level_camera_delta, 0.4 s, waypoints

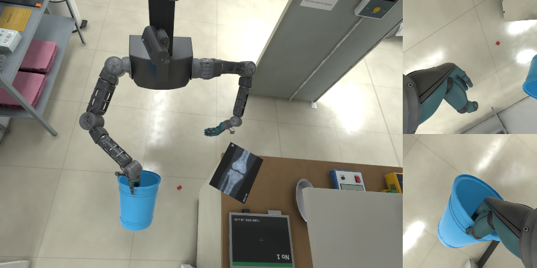R -191 1460 272, -2 64 -76, 2 76 64, 0, tips 13 41 123, 17 53 125, 3 54 124, -12 57 120. L 262 1511 716, -99 9 -8, -9 -100 3, 39, tips 15 -19 124, 21 -73 126, 4 -73 125, -12 -74 122. Base. Camera 1910, 13 90 42, 99 -15 0

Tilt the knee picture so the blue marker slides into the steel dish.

R499502499499500499501t503522490i503481492m501491495r500500500 L500502499500500500501t500500500i500500500m500500500r500500500 B500500500
